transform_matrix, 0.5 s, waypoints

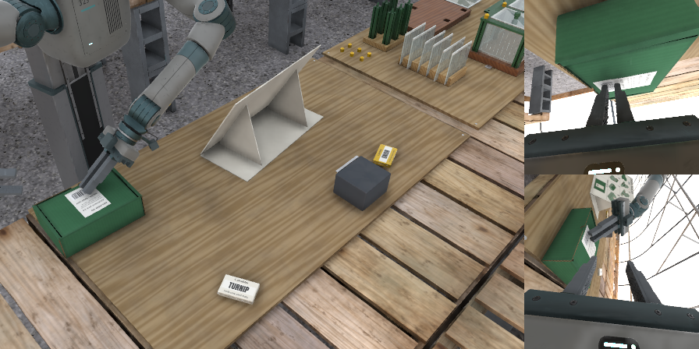R 297 -530 165, 77 64 -10, 19 -7 98, 60. L 391 -397 90, -27 -73 -63, 93 -37 3, 13. Base. Camera 1313 -1022 1083, -38 63 -68, 85 53 2
right matrix: -0.614 0.193 0.765 0.297 0.769 -0.071 0.635 -0.530 0.177 0.979 -0.105 0.165; gripper: 0.060
left matrix: 0.257 0.929 -0.267 0.391 0.575 -0.369 -0.730 -0.397 -0.777 0.034 -0.629 0.090; gripper: 0.013
base: 0.000 0.000 0.000

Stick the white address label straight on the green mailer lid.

right matrix: -0.614 0.193 0.765 0.297 0.769 -0.071 0.635 -0.531 0.177 0.979 -0.105 0.165
left matrix: 0.254 0.929 -0.269 0.418 0.589 -0.369 -0.719 -0.364 -0.768 0.024 -0.640 0.158; gripper: 0.019
